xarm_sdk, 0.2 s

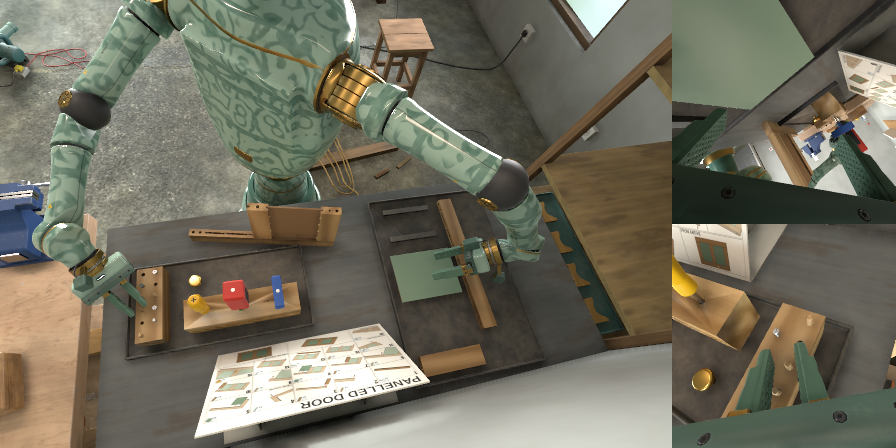R 588 34 102, 13 70 -70, 98 -18 0, 22. L 83 584 108, 51 -64 -57, 77 6 63, 110. Base. Camera 532 439 961, -41 -15 -90, -54 83 11
right.set_servo_cartesian([588.1, 34.3, 101.7, -179.8, -45.3, 79.5])
right.set_gripper_position(169)
left.set_servo_cartesian([82.7, 584.0, 108.5, 132.0, 31.5, 63.9])
left.set_gripper_position(850)
base.move(0.0, 0.0, 0.0)

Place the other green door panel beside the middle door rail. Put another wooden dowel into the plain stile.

right.set_servo_cartesian([588.0, 34.4, 101.8, -179.8, -45.3, 79.5])
left.set_servo_cartesian([65.1, 608.8, 100.1, 130.9, 16.8, 54.9])
base.move(0.0, -0.1, 0.0)
